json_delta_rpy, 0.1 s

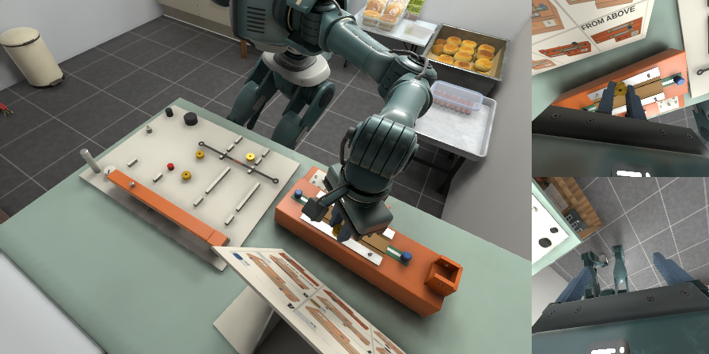R 357 -214 268, 0 0 -100, 0 -100 0, 110. L 392 637 120, 0 0 -100, -37 -93 0, 20. Base. Camera 649 726 561, -41 -46 -79, -77 64 2

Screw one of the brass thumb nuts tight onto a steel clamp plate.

{"left": {"position": {"x": -8.8, "y": 15.0, "z": -4.3}, "rotation": {"roll": -0.1, "pitch": -0.2, "yaw": 5.8}, "grip": 0.00}}
